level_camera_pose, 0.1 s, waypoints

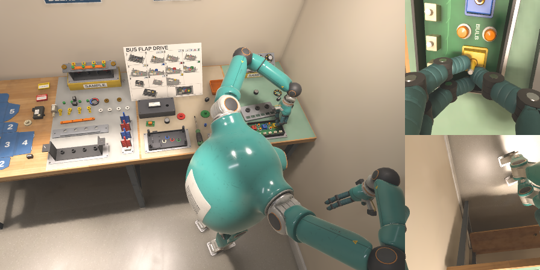R 642 971 351, 0 100 0, -100 0 -9, 126, tips 0 -75 146, 12 74 147, -12 74 147. L 513 1166 879, -5 99 -11, -23 10 97, 0, tips 0 7 145, 12 -10 148, -12 -4 145. Base. Camera 1217, 7 83 55, 100 -8 0
R661743338500600500400500491126t500500500i500500500m500500500 L628792470495599489477510597000t500500500i500500500m500500500 B500500500

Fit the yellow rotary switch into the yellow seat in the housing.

R661743338500600500400500492126 L628792470495599489477510597004t500504500i500497499m500495500
